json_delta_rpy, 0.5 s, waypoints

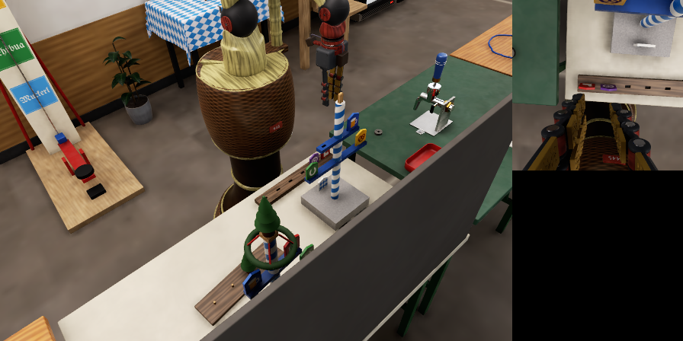R 411 76 316, -1 0 -100, 19 -98 0, 28. Base. Camera 1168 -638 1012, -63 34 -69, 56 82 -10

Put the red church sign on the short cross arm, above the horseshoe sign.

{"arm": {"position": {"x": -22.2, "y": 10.9, "z": -49.2}, "rotation": {"roll": 0.4, "pitch": -0.1, "yaw": 33.7}}, "base": {"forward": -0.1, "left": 0.0, "turn_left": 0.0}}
